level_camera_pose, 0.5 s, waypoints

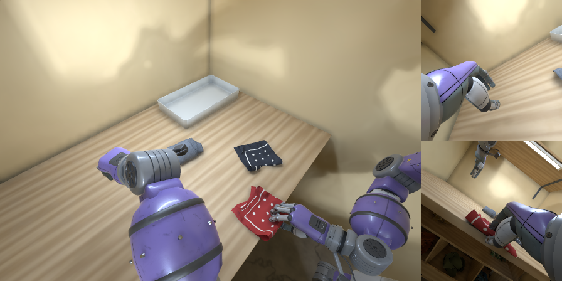R 206 583 225, -51 77 39, -61 -64 46, 8, tips 15 33 124, 21 54 126, 4 57 125, -13 50 122. L -208 421 273, -22 97 14, 81 26 -52, 35, tips 15 -22 124, 21 -72 125, 4 -72 125, -12 -72 121. Base. Camera 596, 1 72 69, 100 -2 0
R552646306449577539439436546008t500500500i500500500m500500500r500500500 L448605318478597514581526448035t500500500i500500500m500500500r500500500 B500500500

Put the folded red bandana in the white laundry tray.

R552645306449577538438436546000t500509500i500492498m500490500r500498499 L448605318479597514581525448035
